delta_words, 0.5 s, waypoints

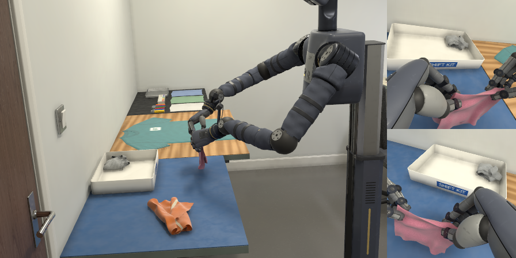R -13 596 2061, 3 87 -50, -100 0 -6, 0, tips 17 36 125, 22 52 126, 3 50 126, -13 47 122, -28 49 109. L -7 594 1964, -5 63 78, 100 0 6, 0, tips 15 -35 126, 20 -51 126, 4 -50 127, -12 -47 121, -27 -49 109. Base. Camera 748, -1 26 97, 100 6 0

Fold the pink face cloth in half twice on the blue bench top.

R right 62 cw 1t501519493i498488495m501494497r500500500l500501500 L right 59 down 1 away 1 tipnear 1 cw 2 tipright 1 close 1t502477492i499513495m501507496r500499500l500499500 B500500500
